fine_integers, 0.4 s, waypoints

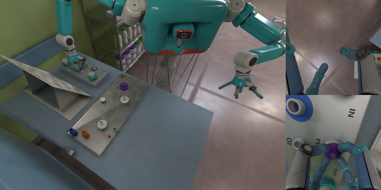R 40 -658 916, 0 0 -100, 29 -96 0, 28, tips 0 -21 123, 21 0 123, 0 20 123, -18 0 123. L 418 273 993, 27 28 -92, 66 -75 -4, 36, tips 0 25 124, 96 0 108, 0 -24 123, -96 0 108. Base. Camera 793 -332 1578, -58 10 -81, 13 99 3
3957,-65818,91590,-31050,-4588,-32,2757,0,-2060,12320,2052,0,12289,0,2037,12295,-1775,0,12300,41835,27289,99319,-27358,-10193,-5371,3560,0,2489,12357,9650,0,10834,0,-2411,12343,-9627,0,10840,0,0,0

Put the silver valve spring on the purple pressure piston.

7326,-62532,95639,-31038,-4717,-28,3535,0,-2460,12320,2462,0,12291,0,2437,12295,-2375,0,12300,41817,27300,99325,-27358,-10193,-5362,3624,0,2490,12356,9597,0,10865,0,-2489,12347,-9624,0,10844,34,0,1
